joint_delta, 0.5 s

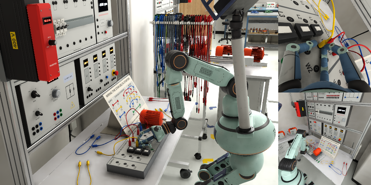R joints -33 49 131 1 -77 72, 422 318 66, 78 51 -36, 60 -78 19, 15, tips 0 -31 145, 6 4 146, -8 3 150. Torso joints 219. Base. Camera -65 1580 881, 33 -87 -36, -94 -34 -3

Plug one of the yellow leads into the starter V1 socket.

R502504495496499501509t500500500i504497502m488499502
